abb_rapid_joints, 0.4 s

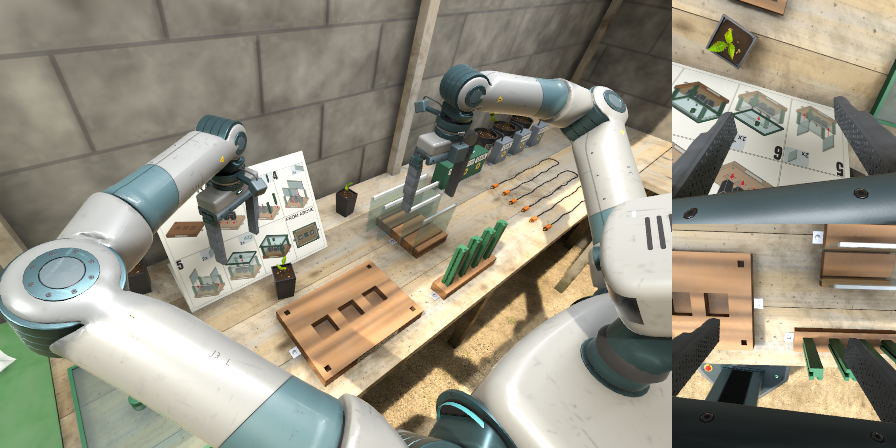R joints 118 37 -89 112 -62 98 -104, 498 -158 1134, 0 0 -100, 0 -100 0, 128. L joints 115 42 -105 93 -72 91 -100, 634 269 1052, 0 0 -100, -53 85 0, 100. Torso joints 646. Base. Camera 74 390 1612, 62 -42 -67, -51 -86 7
T_ROB_R: MoveAbsJ [118.3,37.3,-89.0,111.6,-62.3,98.2,-103.6], vmax, fine, tool0;
T_ROB_R: g_MoveTo 128.0;
T_ROB_L: MoveAbsJ [114.9,41.6,-105.1,92.6,-71.9,91.1,-99.6], vmax, fine, tool0;
T_ROB_L: g_MoveTo 100.0;
Set_torso [645.6];
Set_base [0.0,0.0,0.0];

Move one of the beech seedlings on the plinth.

T_ROB_L: MoveAbsJ [114.4,39.1,-107.3,97.3,-71.7,86.0,-73.1], vmax, fine, tool0;
T_ROB_L: g_MoveTo 90.0;
Set_base [0.0,0.1,0.0];
